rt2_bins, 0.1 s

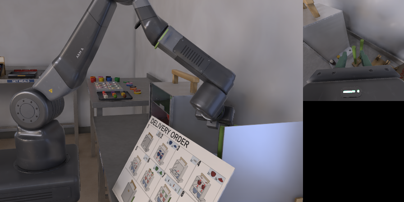R 638 -70 1024, 58 64 -50, 74 -67 0, 41. Base. Camera 169 -844 1306, 27 93 -24, 96 -27 3

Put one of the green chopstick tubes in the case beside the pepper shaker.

0 133 133 121 128 128 128 159 128 128 128
